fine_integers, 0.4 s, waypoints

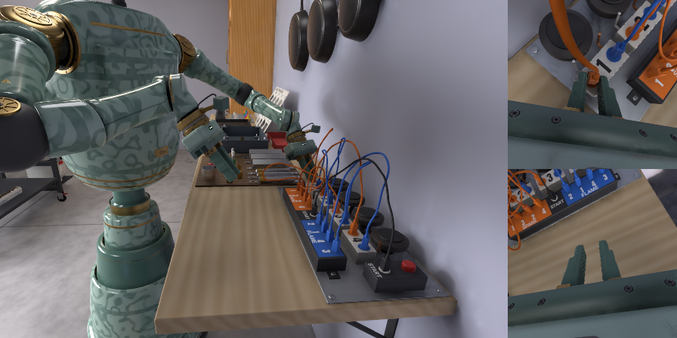R 437 -119 991, 60 13 -79, 21 -98 -1, 21. L 557 250 874, 53 -34 -78, -54 -84 0, 17. Base. Camera 688 -641 1214, -34 88 -34, 93 37 3
43692,-11862,99139,-28884,-3071,-9845,2074,55686,25004,87430,26884,-7870,9477,1679,0,0,0

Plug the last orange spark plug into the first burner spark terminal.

43654,-11862,99144,-28827,-3090,-9852,2023,55265,25185,88155,26891,-7873,9467,2673,1,3,-1
